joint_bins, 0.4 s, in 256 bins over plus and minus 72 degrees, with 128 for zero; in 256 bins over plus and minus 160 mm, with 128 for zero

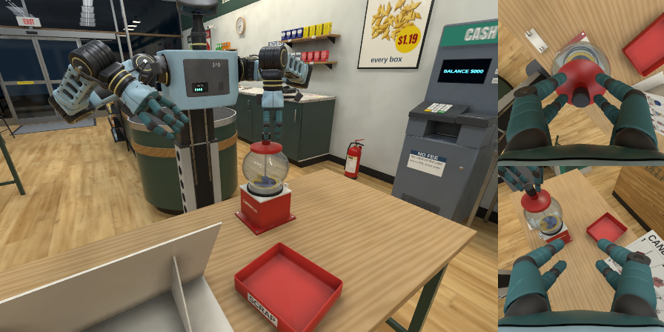R joints 32 63 -14 105 100 -77 54, 514 -261 386, 36 64 -68, 87 -49 0, 46, tips 19 -31 131, 19 31 131, -19 31 131, -19 -31 131. L joints 83 19 -75 84 -99 101 29, 501 44 321, 1 0 -100, 82 -57 1, 40, tips 19 28 131, 19 -28 131, -19 -28 131, -19 28 131. Torso joints 773. Base. Camera 1100 -418 519, -78 49 -38, 53 85 -1

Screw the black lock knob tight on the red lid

128 128 128 128 128 128 128 105 128 128 128 128 128 128 128 128 128 128 128 128 129 132 126 136 131 127 215 90 128 128 128 128 128 128 128 128 128 128 128 128 129 128 128 128
